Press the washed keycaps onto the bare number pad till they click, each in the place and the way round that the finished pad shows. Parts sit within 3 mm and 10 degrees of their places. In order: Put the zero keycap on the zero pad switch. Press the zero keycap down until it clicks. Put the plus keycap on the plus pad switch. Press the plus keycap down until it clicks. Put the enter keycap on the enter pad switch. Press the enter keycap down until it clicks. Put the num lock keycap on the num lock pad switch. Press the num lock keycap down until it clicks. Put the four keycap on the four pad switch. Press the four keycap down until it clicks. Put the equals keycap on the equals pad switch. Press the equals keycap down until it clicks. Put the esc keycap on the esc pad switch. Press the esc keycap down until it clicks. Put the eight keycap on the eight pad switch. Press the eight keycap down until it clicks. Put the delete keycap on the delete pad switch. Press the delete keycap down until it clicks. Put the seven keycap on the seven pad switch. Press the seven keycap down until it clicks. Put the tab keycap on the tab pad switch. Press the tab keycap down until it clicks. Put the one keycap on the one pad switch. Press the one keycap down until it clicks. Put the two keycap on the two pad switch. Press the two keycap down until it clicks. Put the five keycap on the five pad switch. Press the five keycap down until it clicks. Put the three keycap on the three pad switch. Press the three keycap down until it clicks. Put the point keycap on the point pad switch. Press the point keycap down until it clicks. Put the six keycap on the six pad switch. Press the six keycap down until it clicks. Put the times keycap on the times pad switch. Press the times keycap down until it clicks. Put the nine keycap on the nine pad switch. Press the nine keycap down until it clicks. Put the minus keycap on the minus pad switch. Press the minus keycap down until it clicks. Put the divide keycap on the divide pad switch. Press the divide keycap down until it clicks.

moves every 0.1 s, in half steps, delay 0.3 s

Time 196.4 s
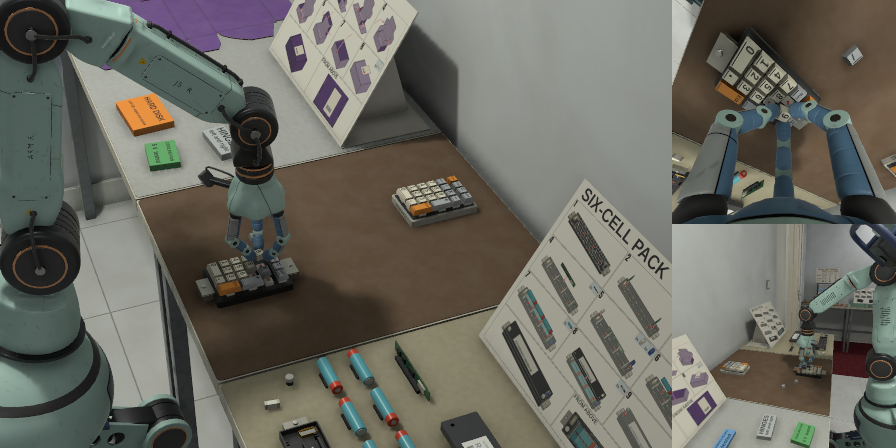C537 R476781603500600500586500551014t500486646i513507646m486507646e404670591

hold
R500500500
hold
hold
hold
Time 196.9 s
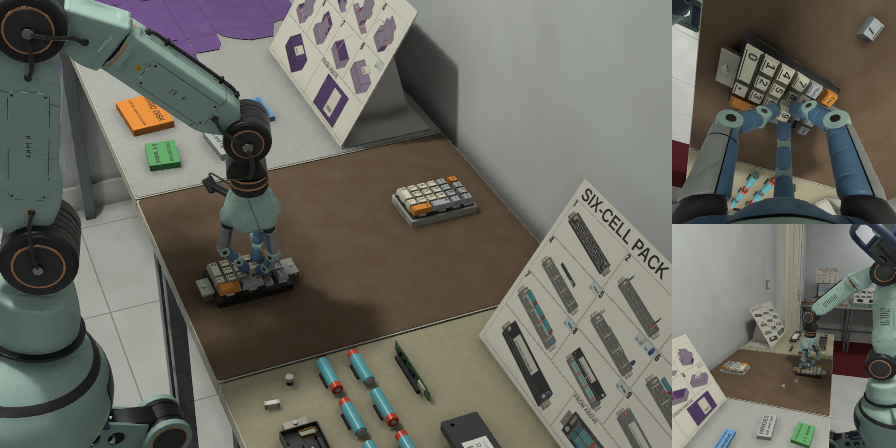C537 R474783600500600500594500534014t500486646i514508647m486508647e404670592

R500502500
R499504502
R499504502
R500504500t500502499i495498498m505499498
Rt500501499i498499499m502500499
Rt500499500i501501500m499500500
Rt500497500i503502500m497501500
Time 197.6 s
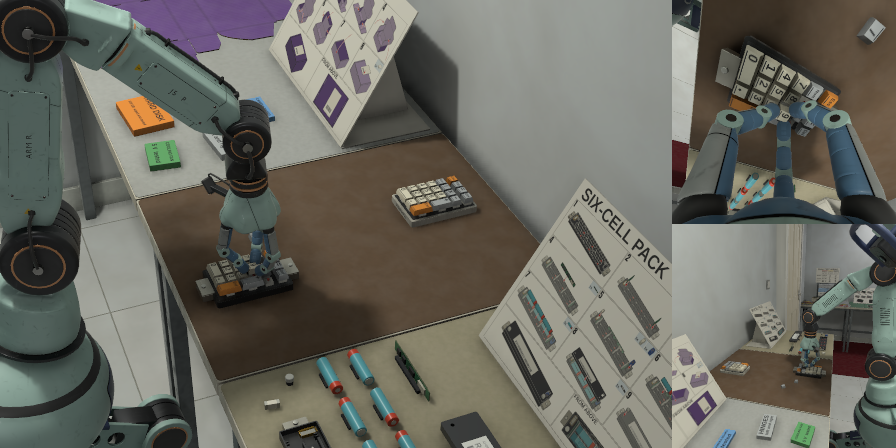C537 R474784600500600500594500534014t500486646i514508647m486508647e404670592

Rt500496500i504502500m496502500
hold
Rt500497500i502501500
hold
hold
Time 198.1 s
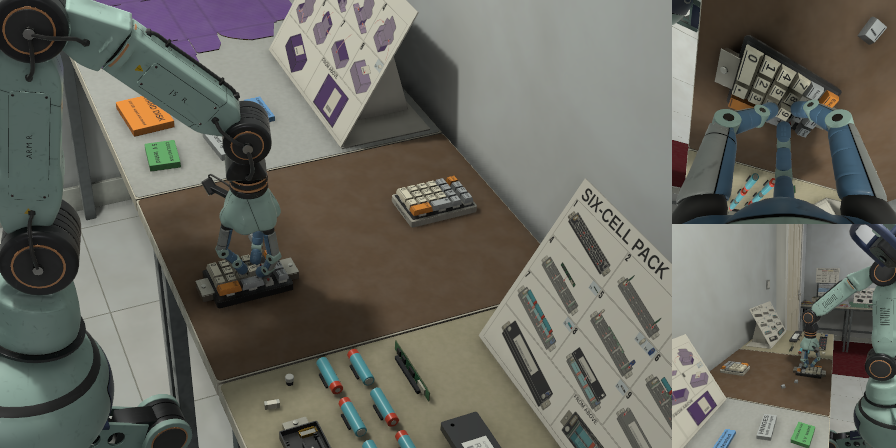C537 R474784600500600500594500534020t500483646i516509647m484509647e404670592

hold
R499496502t500504501i495498500m505498500
R499492502
Rt500504500i495497500m505497500
R500498500t500506500i495497500m505497500
Rt500506500i495497500m505497500
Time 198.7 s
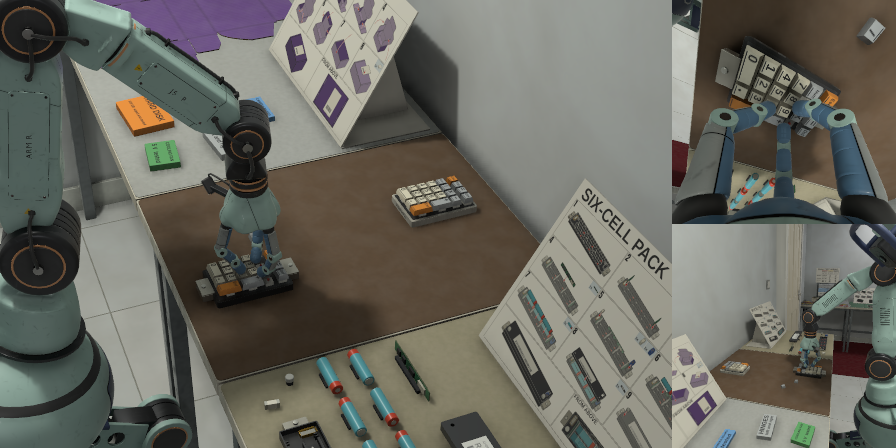C537 R474784600500600500594500534021t500482647i516509647m484509647e404670592

Rt500505500i495497500m505497500
Rt500506500i495497500m505497500
R500502500t500506500i495497500m505497500
R500506500t500506500i495497500m505497500
R500508500t500505498i494496497m506496497
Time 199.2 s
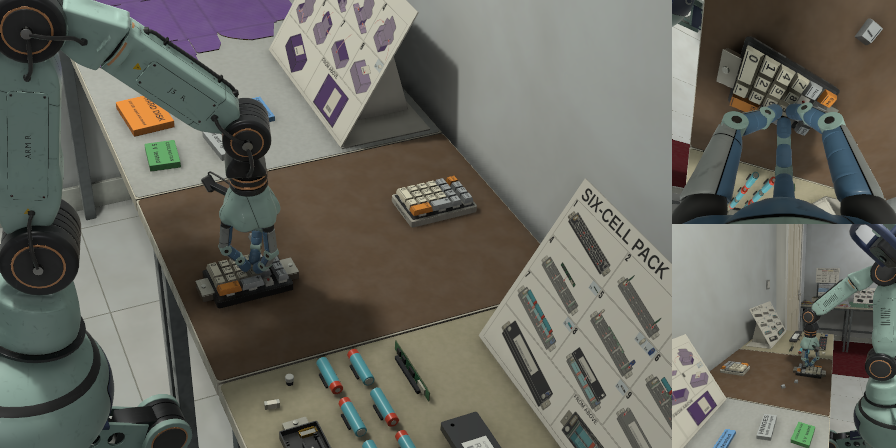C537 R474783600500600500594500534005t500489647i509505647m491505647e403670592

R500506500500508500500t500506497i493496496m508496496
R500508500500516500500t500505497m507496496
R500512500500512500500t500506497i493496496m507496496
R498516499
Rt500509495i489494494m511494494
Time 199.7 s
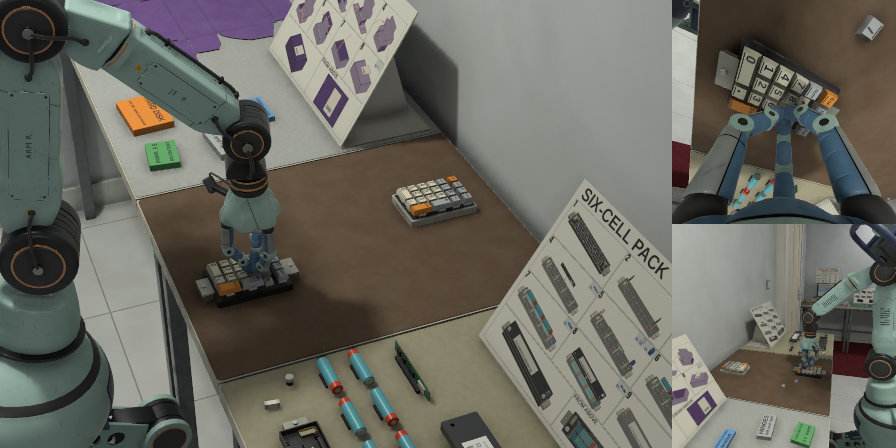C537 R474784600500600500595500530000t500493647i507504647m494504648e404670592

Rt500510495i488494494m512494494
Rt500511495i487493493m513493493
Rt500512494i486492492m514492492
R498512499i485492491m515492491
R500502500t500513493i484491490m516491490
R499488502
R500478516500494500500t500506495i491495493m509495493
R502474533500486500500t500494499i503502498m496502498
R506484556500476500500t500487499i512507499m488507499
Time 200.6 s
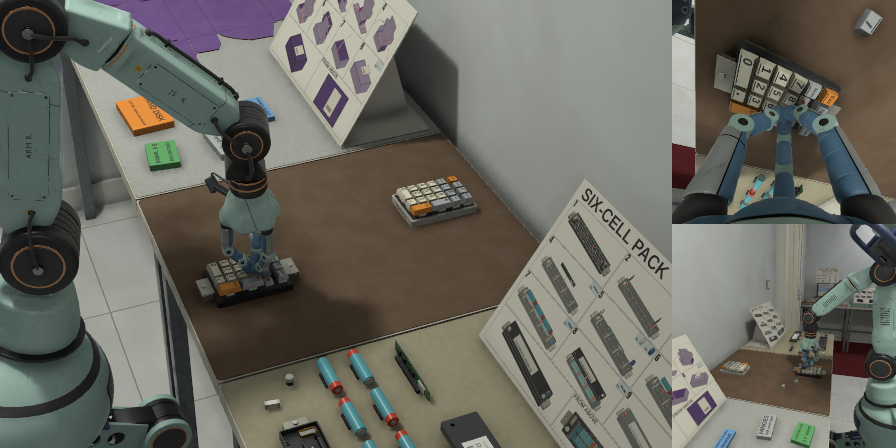C537 R474784600500600500596500527000t500493647i506503647m494503647e404670592

R507496575500468500500t500486500i513508500m487508500
R509500592500462500500
R510500603502456501500m495503501
R510500608502454501500
R509502605502456501500
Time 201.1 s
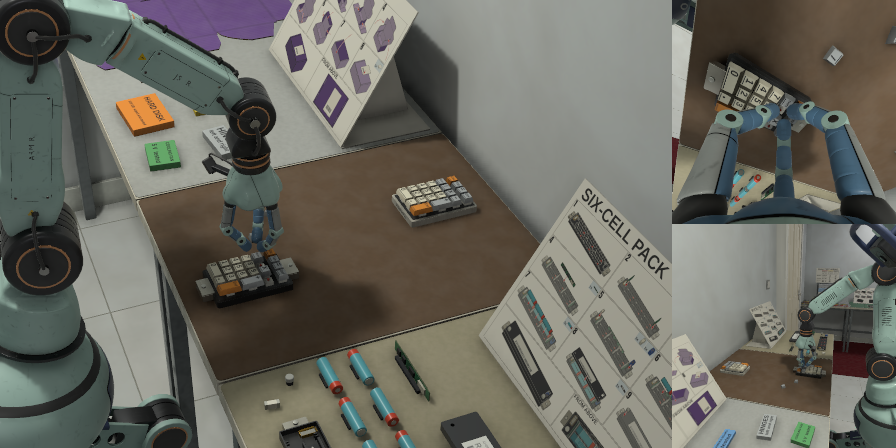C537 R475780612500600499590500543017t500483646i514508646m486508646e405670590

R508506593502460501500
R508512577503468499500
R506514556503476499500
R504512534502484501500
R502508517
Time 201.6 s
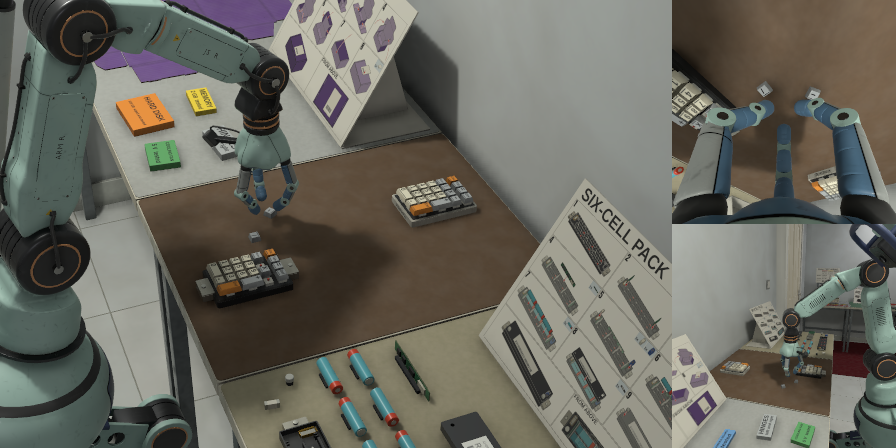C537 R477780640500600498566501575028t500478646i519511646m481511647e417673596

hold
hold
hold
R501512498
R501524498
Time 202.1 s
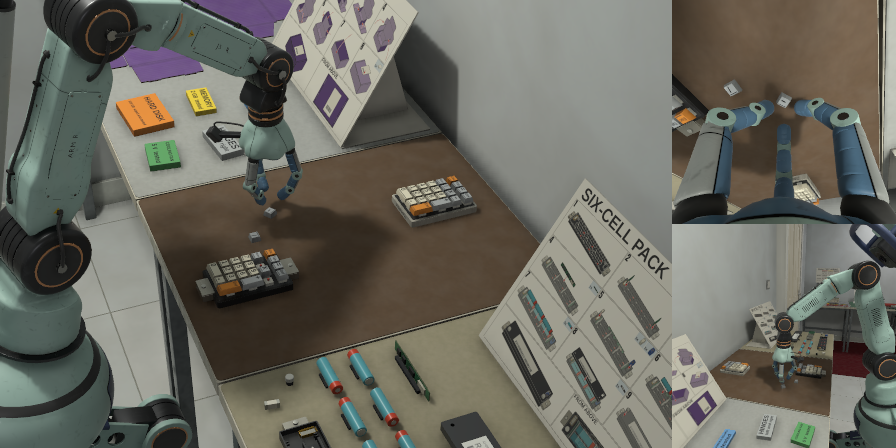C537 R478783649500600499556501583028t500478646i519511646m481511647e422675600

R500532500500502500500
R500532500
R500526500
R500520500
R500512500t500503499i496498499m505497498
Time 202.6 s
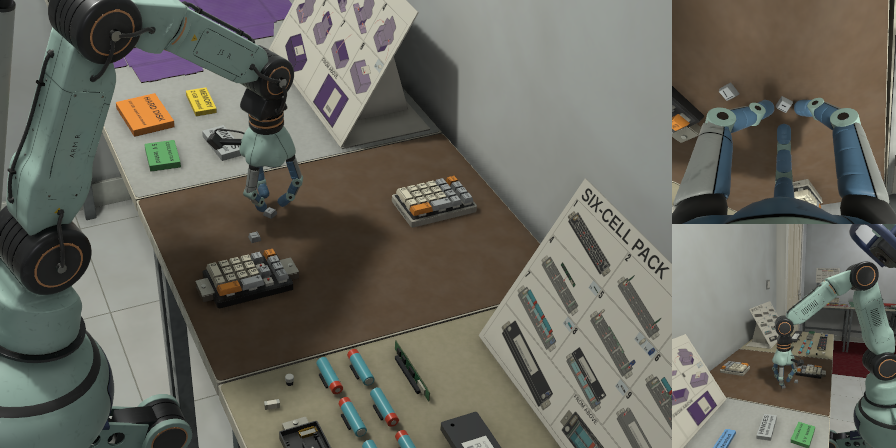C537 R478787648500600499556501583028t500478646i519511646m481511647e424676601

Rt500504500i496498500m504497500
R500502500t500504500m504498500
Rt500503501i497498501m503498501
Rt500504500i497498500m504498500
Rt500504500i496498500m504498500
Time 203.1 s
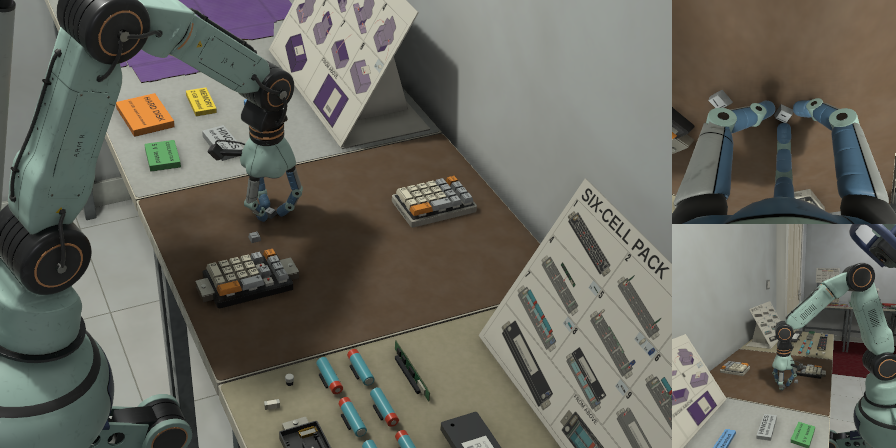C537 R478792648500600499557501582023t500480646i517510646m484509646e426677603

Rt500505500i495497500m501500500
Rt500501500i498499499m502499499
R499502497500500500500t500504498i494497497m507496497
Rm508496496
R500502500m507496497
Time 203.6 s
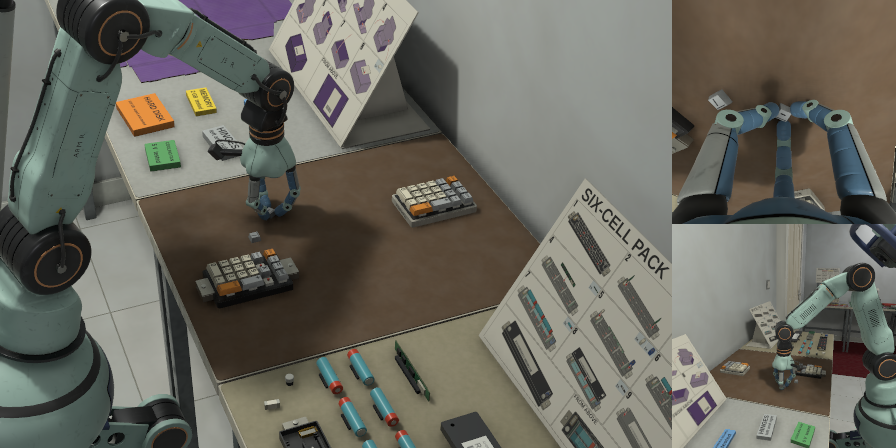C537 R478792648500600500557500582016t500485647i514508647m486508647e426677603

Rm506497497
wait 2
R500488500
R501474498500502500500
R500462491500512500500
R500454479500524500500
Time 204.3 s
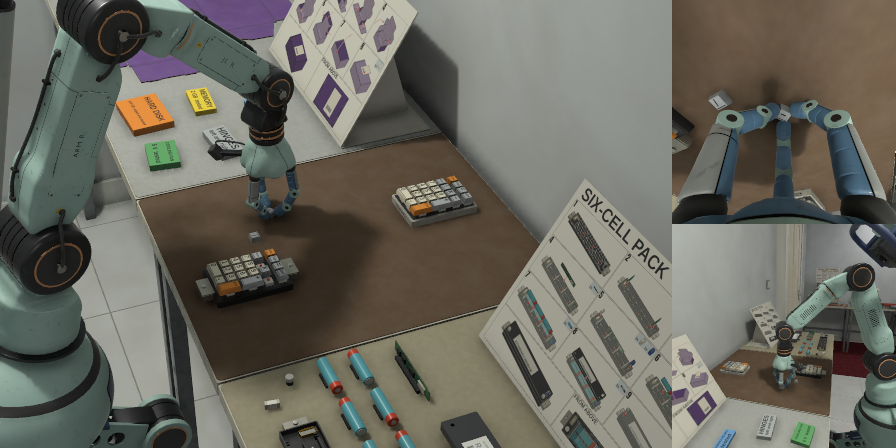C537 R478792648500600500557500582014t500486646i514508647m487507647e426676603

R502458467500540500500
R502470455500556500500
R501484444500570500500
R502494437500578500500
R501500435500582500500
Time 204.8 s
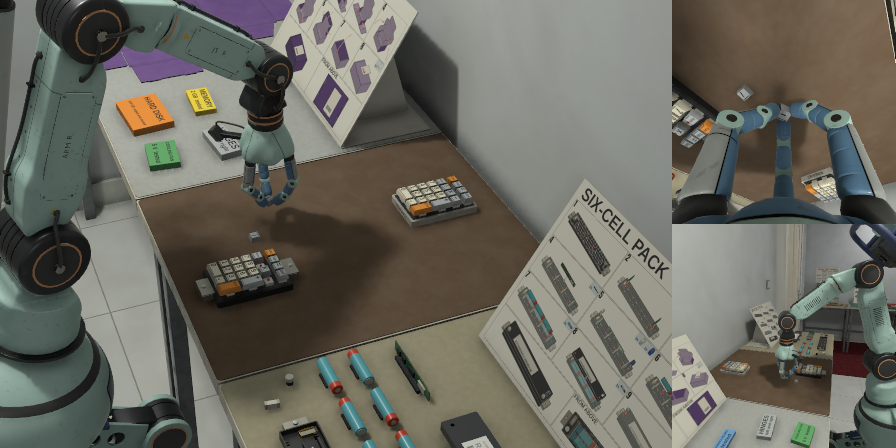C537 R478781643500600500575500567014t500486646i514508647m487507647e420674598

R501500435500582500500
R501500435498582499500
R501500435498580499500
R504500434500580500500
R501500435500582500500
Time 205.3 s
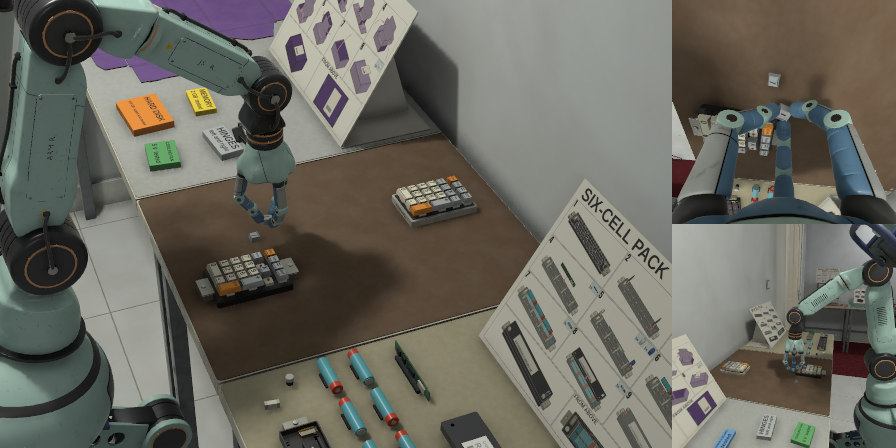C537 R479780625500600501600500497014t500486646i514508647m487507647e413671593

R501500435498582499500
R502500437498578499500
R501506444498570499500m506499497
R501514453497558501500
R502516467499542502500
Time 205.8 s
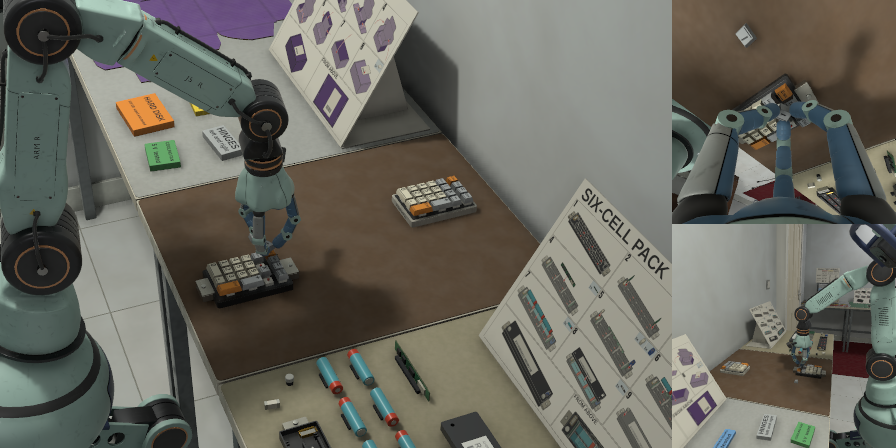C537 R479780607500600501569500427014t500486646i514508647m487507647e408671592

R503514479500526500500
R499508490498512499500
R499502497
hold
hold
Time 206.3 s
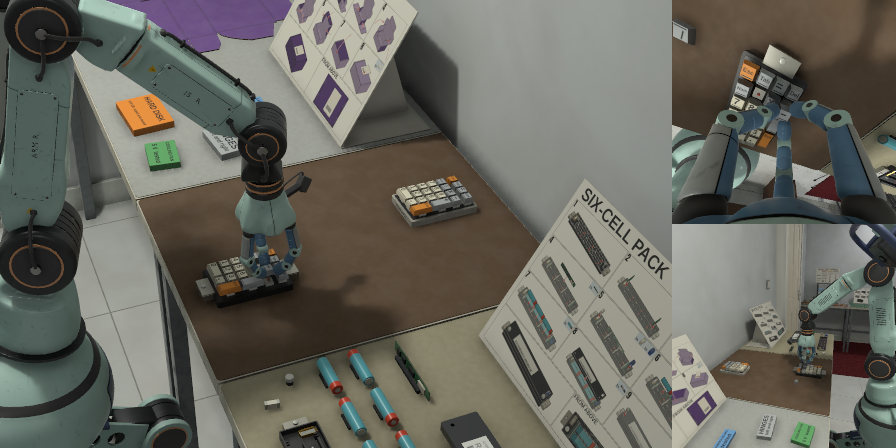C537 R480783597500600500533501406014t500486646i514508647m488508646e408671593

R499502502
R501504503
R501504503
R500504500t500502499i495499498m504498499
Rt500501499i498499499m501499499
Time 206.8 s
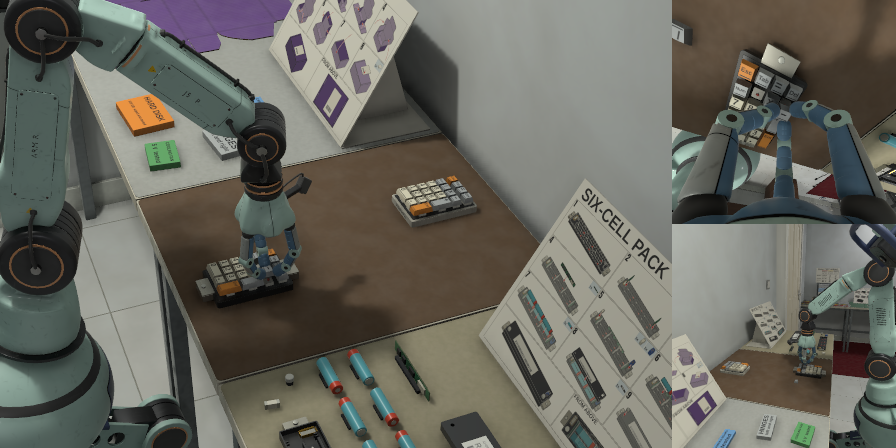C537 R480783597500600500532500405014t500486646i514508647m488508646e409671593

Rt500499500i501500500m499501500
Rt500497500i503501500m498502500
Rt500495500i504502500m497502500
Rt500496500
Rt500497500i501501500m497501500
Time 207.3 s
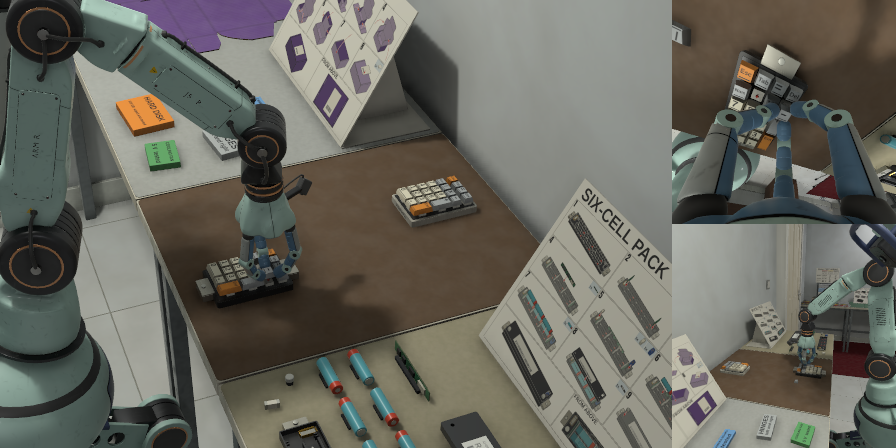C537 R480784597500600500532500405016t500485646i515508647m486508647e409671593

hold
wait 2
R502496501t500504500i495498500m504497500
R502492501
R502494501t500504500i495497500m505498500
Rt500504500i495497500m505498500
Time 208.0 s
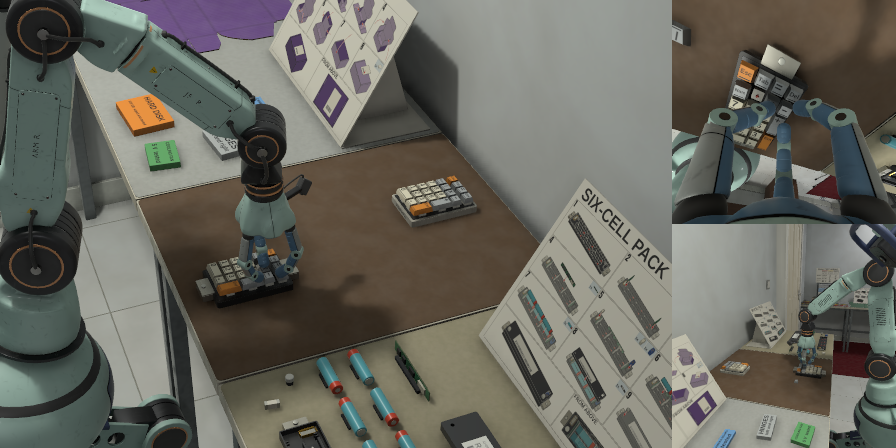C537 R480784597500600500532500405025t500480646i518510647m483510647e409671593

Rt500504500i495497500m505498500
Rt500504500i495497500m505497500
Rt500504501i495497500m505497500
R500502500t500504500i495497499m505497499
R500506500t500505500i495497500m505497500
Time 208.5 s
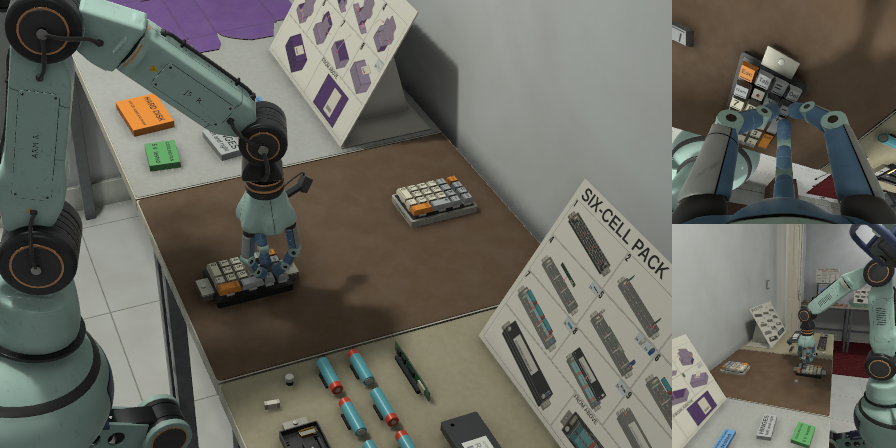C537 R480783598500600500532500405011t500486646i511507647m489507647e409671593

R500510500t500506500
R500512500t500504500i498499499m502499499
R500516500t500505497i493496496m507496496
Rt500506497m508496496
hold
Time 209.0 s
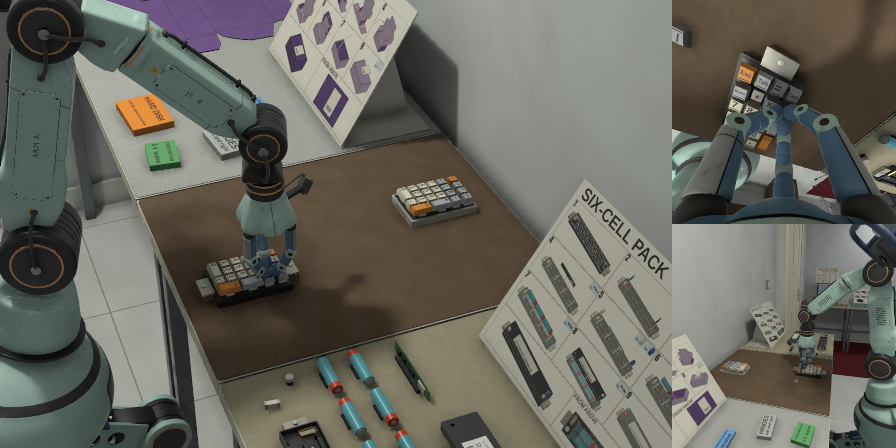C537 R480784598500600500532500405000t500491647i507503648m493504648e409671593

hold
R498500499
R498488504t500505497m507497497
R495478522t500500498i497499498m502499498
R490474544501498498500t500492499i506504499m494504499
R484484576500496500500t500487499i512507499m488507499
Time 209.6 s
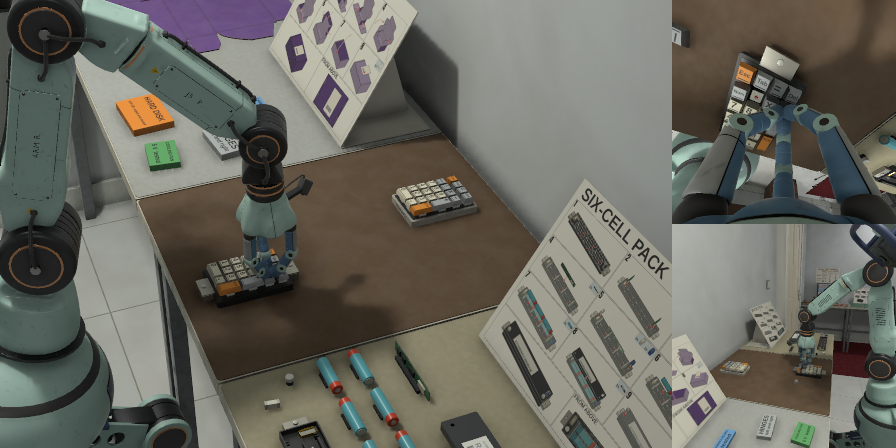C537 R480784597500600500532500405000t500492648i506503647m494503647e409671593

R478496599500494500500t500488500i512507500m488507500
R476506607502494501500
R477512601502496501500
R483514577502496501500
R489512549
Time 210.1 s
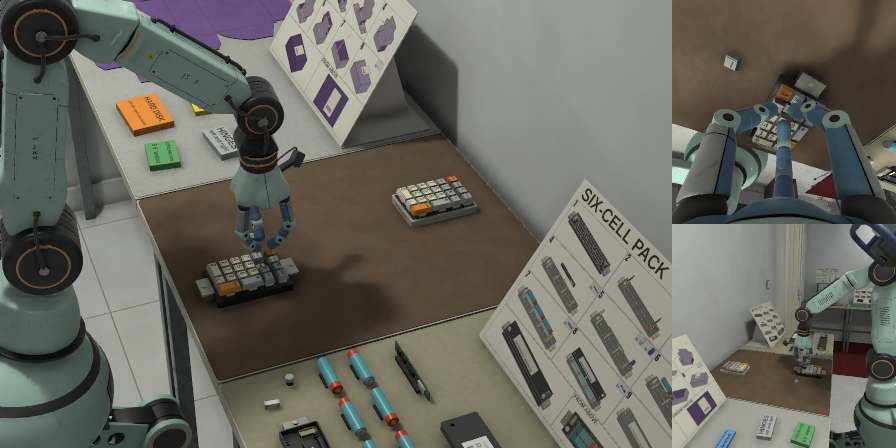C537 R477780613500600499535499406019t500481646i515508646m485508646e407670591

R494508524
R498504508
hold
hold
R501512498
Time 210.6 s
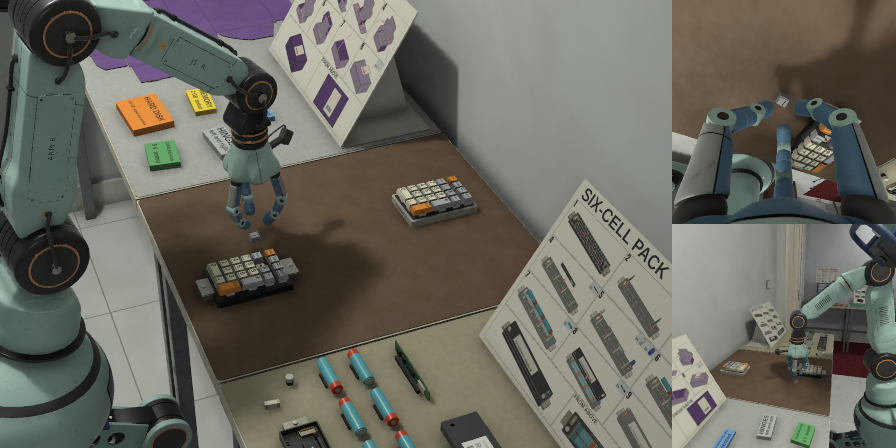C537 R472783631500600499538499407027t500478647i519511647m481511647e412671592

R499524497
R498530499
R498532499
R500528500
R500520500t500501500i498499499m502499499
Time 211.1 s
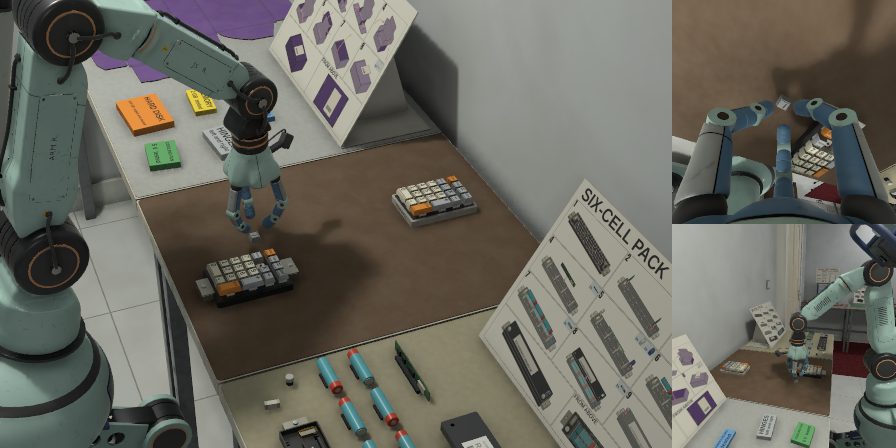C537 R472785631500600499538500407028t500478647i519511647m481511647e413672593

R500512500t500504499i494497498m506497498
Rt500505500i495497500m505497500
hold
Rt500504501i497498501m503498501
Rt500504500i501500500m499501500
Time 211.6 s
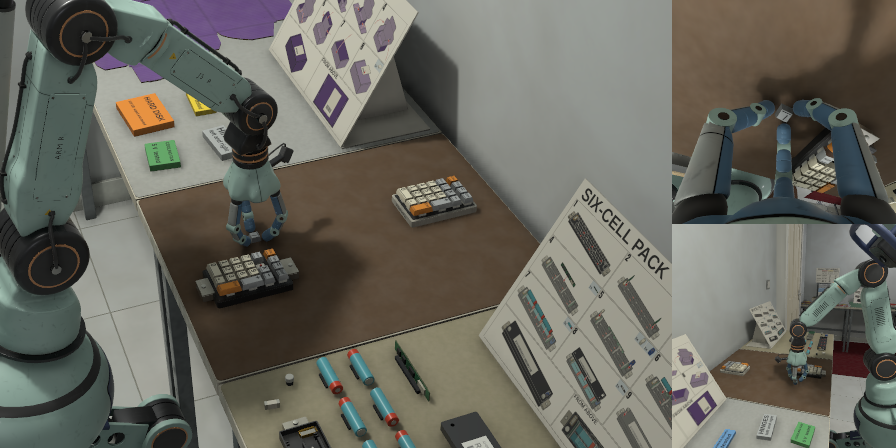C537 R472792631500600499538500407024t500479646i517510646m483510646e417673595

R500502500t500505500
Rt500505500
Rt500502499i495498498m504498498
Rt500503498i492496497m508495497
hold
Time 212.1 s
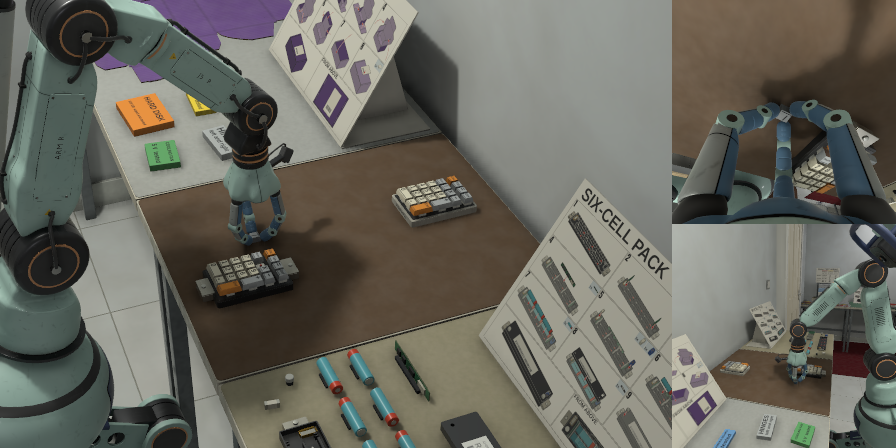C537 R472792631500600500538500407016t500486647i515508647m485509647e417673595

hold
R500488500
R500474500m506498498
R500460500
R500454500500498500500
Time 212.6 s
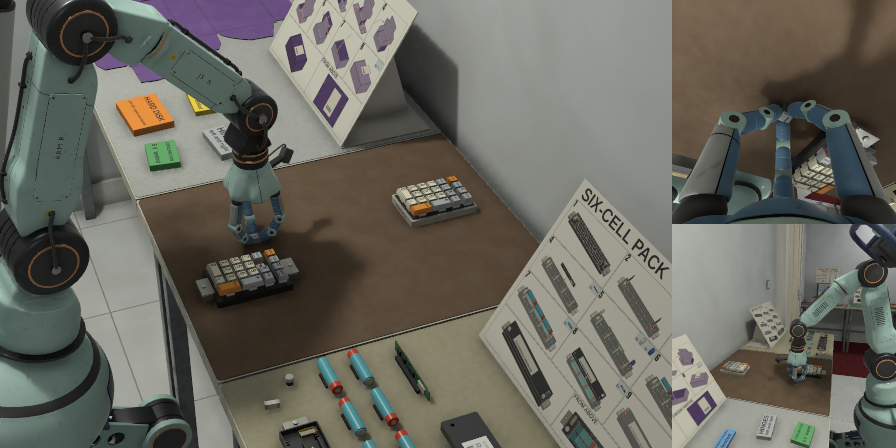C537 R472792631500600499538500407012t500489646i513506646m486507646e417673595

R500460496500486500500m507498497
R502470492500472500500
R504482489500454500500
R504494484499438502500
R503500479499424502500
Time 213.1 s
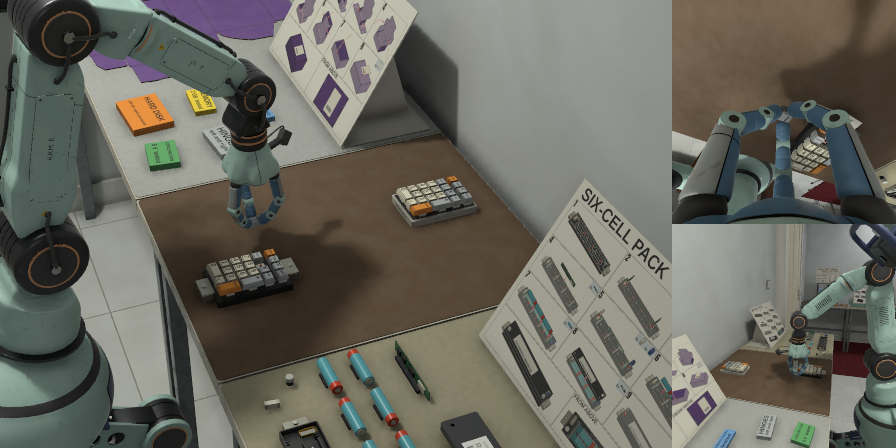C537 R472782630500600500542500409012t500488646i513506646m486507646e411671591

R504502475499414502500
R504500475498410499500
R504500475498410499500
R504500475499408502500
R504500475499408502500
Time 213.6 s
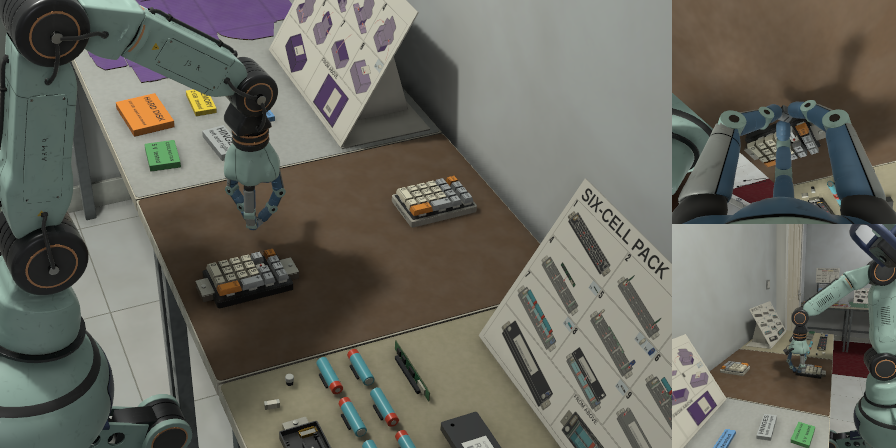C537 R473780625500600500587500451012t500488646i513506646m487507646e408671591

R504500475498410499500
R504500475498410499500
R504500475499410502500
R506500476499410502500
R506500476497408501500i493499498
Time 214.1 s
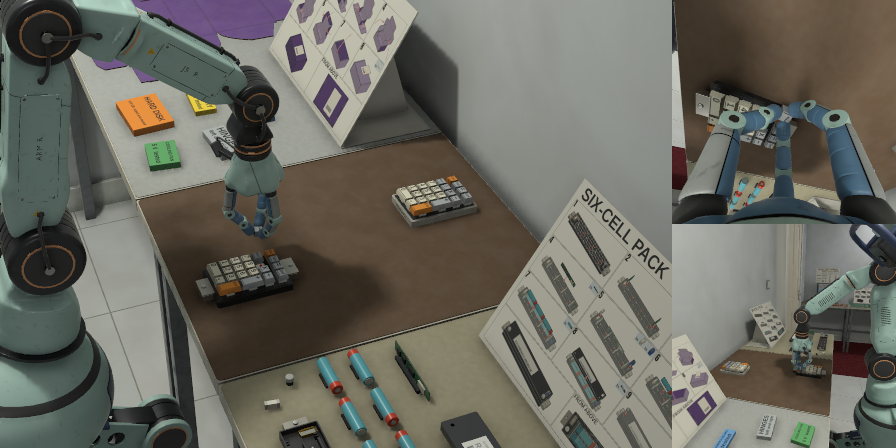C537 R475780618500600500594500535012t500488646i513506646m487507646e406670590

R504500475498410499500
R504500475500408500500
R504500475499410502500
R504508480497422501500
R502514483498434499500i493498497
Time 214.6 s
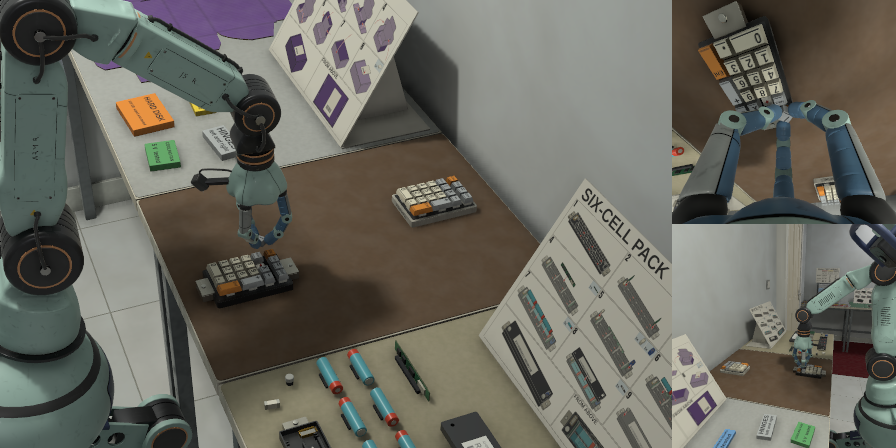C537 R476780612500600500535500594012t500488646i513507647m486507646e405670591

R502516488500452500500
R500514491500470500500
R500508496498486499500
hold
R500500500500500500500t500501499
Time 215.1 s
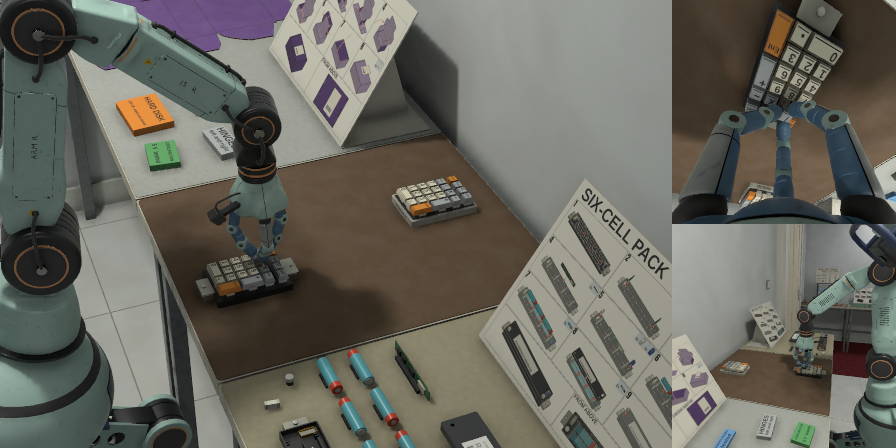C537 R477782606500600500468500595012t500488646i513507647m486507646e406670592

hold
hold
R500502500
R498504499500498500500
hold
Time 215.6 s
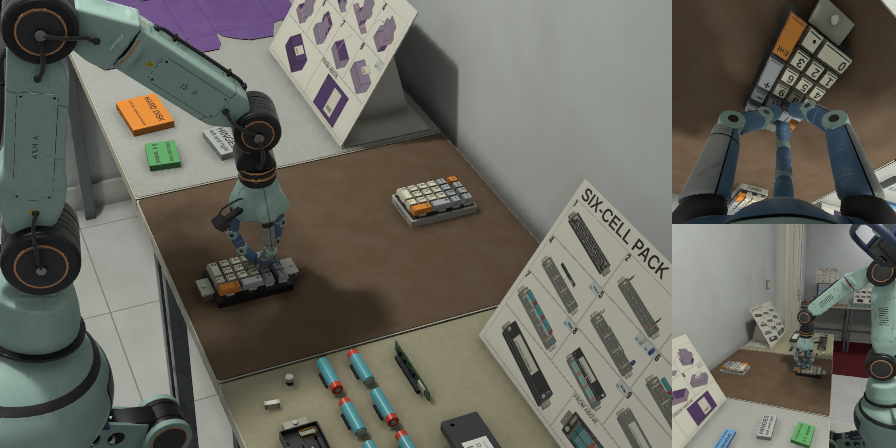C537 R477783606500600500462500592012t500488646i513506647m486507646e407670592

R500502500t500501500i495498498m505498498
Ri498499499m502499499
Rt500499500i501501500m499501500
Rt500497500i503502500m497502500
Rt500495500i504503500m496503500
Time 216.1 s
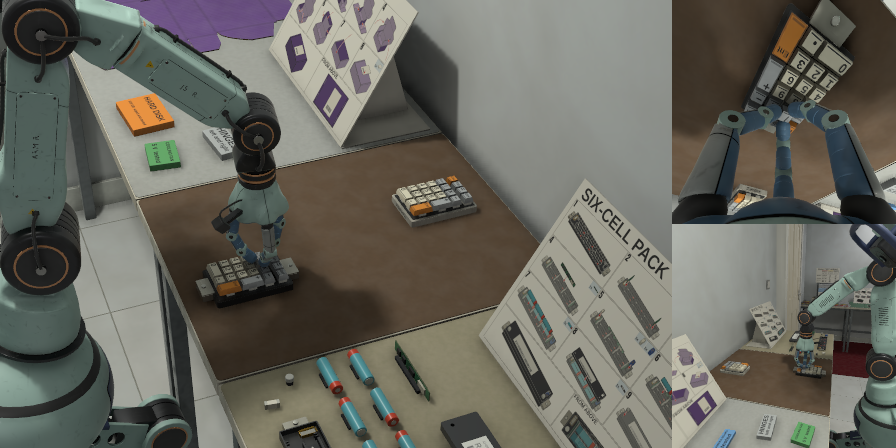C537 R477784606500600500461500592012t500488646i513506647m486507646e407670592

hold
Rt500496500
Rt500497500i501501500
Ri500501500m500501500
Rt500498501
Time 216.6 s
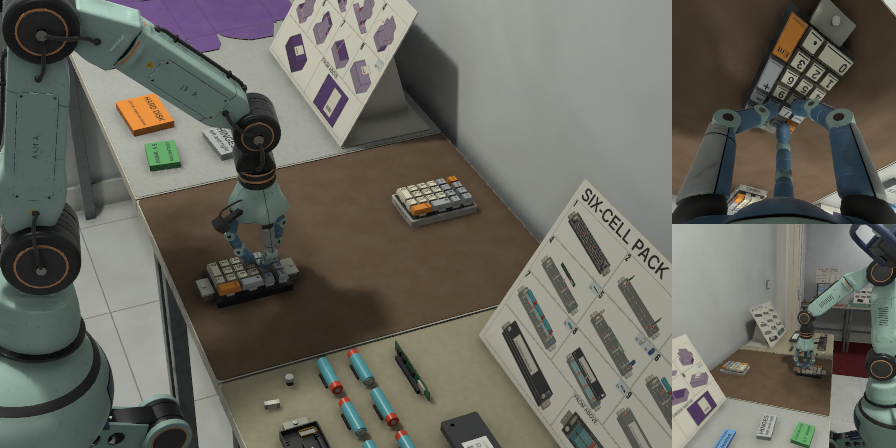C537 R477784606500600500461500592022t500483646i517509647m482509647e407670592

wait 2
R497496501t500505500i495498500m504498500
R495492504
Rt500506500i495497500m504498500
Rt500505500i495497500m505497500
Rt500505500i495497500
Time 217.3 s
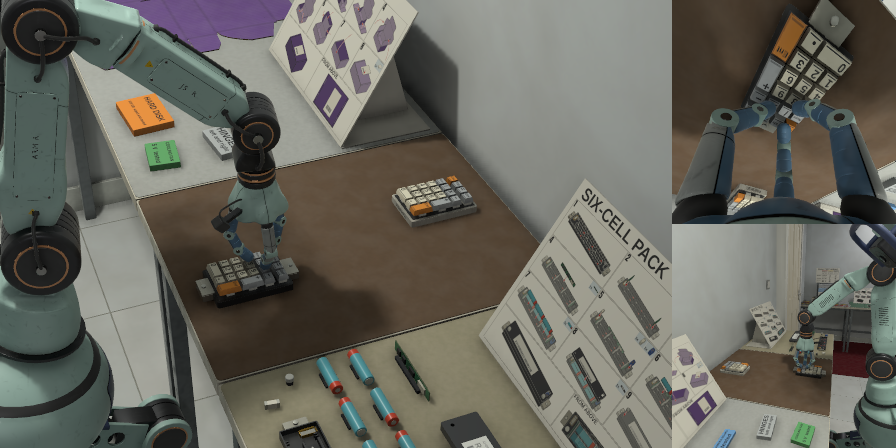C537 R477783606500600500461500592021t500482647i516509647m483510647e407670592

Rt500505500i495497500m505497500
Rt500505500i495497500m505497500
R500502500t500505500i495497500m505497500
R500506500t500505500i495497500m505497500
R500510500t500501499i498499499m502499499
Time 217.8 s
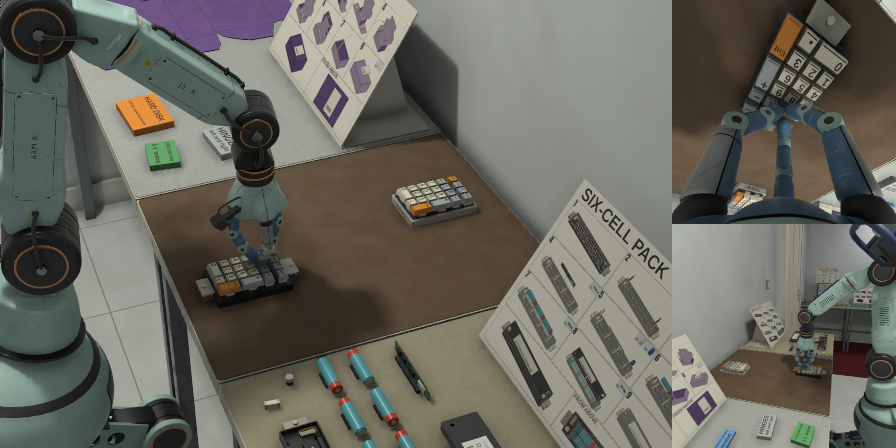C537 R476783606500600500461500592006t500490647i509505647m490506647e406670592

R500512500t500505498i493496496m506496497
R500516500t500506497i493496496m507496496
hold
hold
R503500499
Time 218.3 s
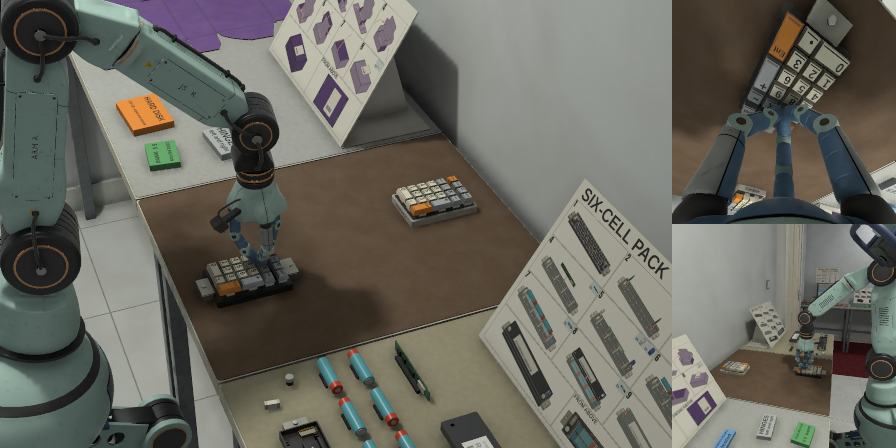C537 R476784606500600500461500592000t500493647i506504647m493504647e407670592

R501486498m506497497
R498466499t500498499i500500498m500500499
R496450498t500486500i512506500m489507500
R496440498t500478500i519511499m482511499
R496430498t500480500i519511500m482511500
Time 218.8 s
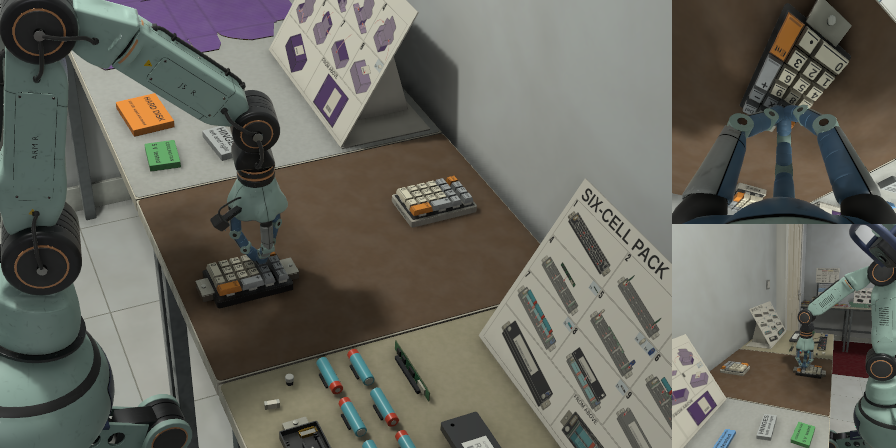C537 R476782606500600500461500592000t500493647i506504648m493504647e406670592

R495418497499502502500m488507500
R493414496
R493444496500502500500i502501500
R493482496
R496500495
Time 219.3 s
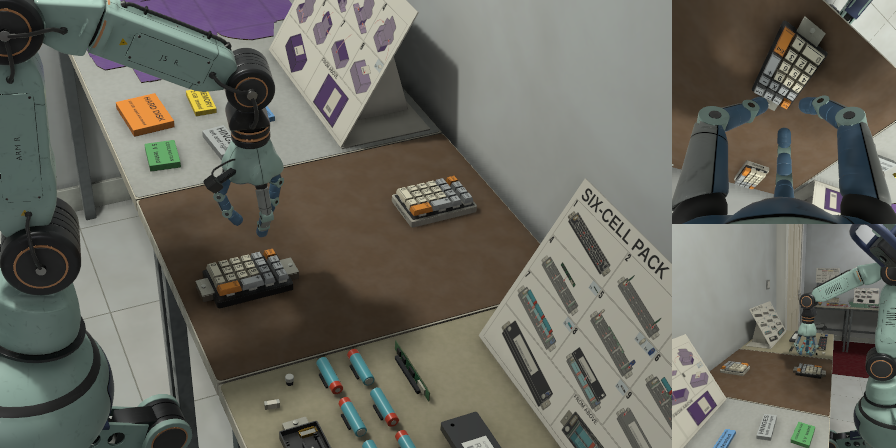C537 R475763605500600500462500592043t500470647i525515647m475515646e396669590

R496500495499502502500
hold
R498500499
hold
hold
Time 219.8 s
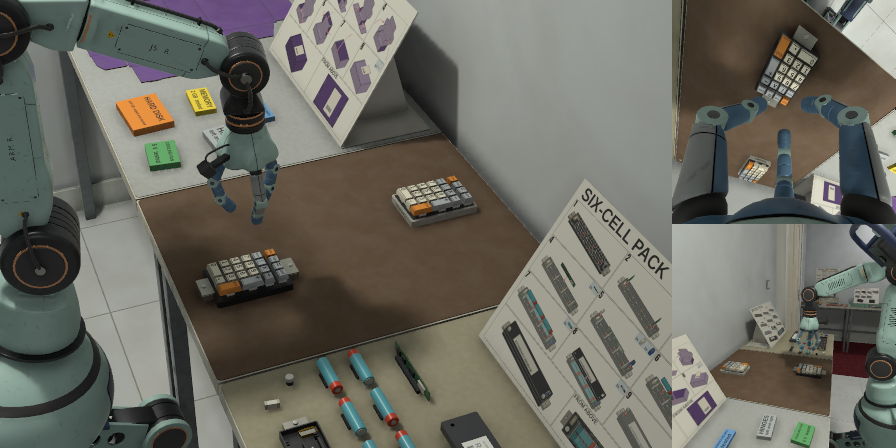C537 R473758604500600499463500593045t500470647i526515647m474515647e392669589

hold
hold
hold
hold
hold
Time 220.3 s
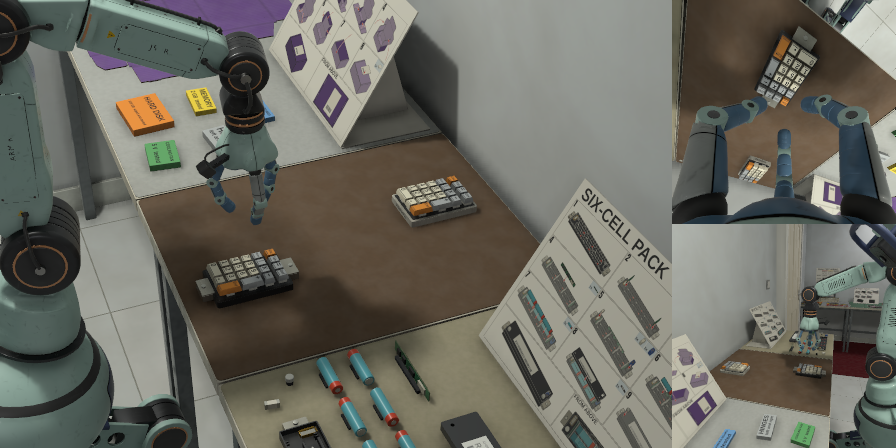C537 R473758604500600499463500593045t500470647i526515647m474515647e391669589

hold
hold
hold
hold
hold
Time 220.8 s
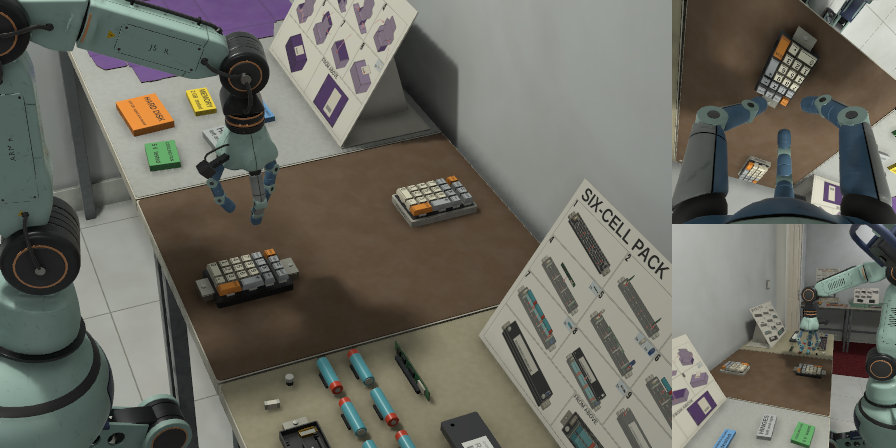C537 R473758604500600499463500593045t500470647i526515647m474515647e391669589

done
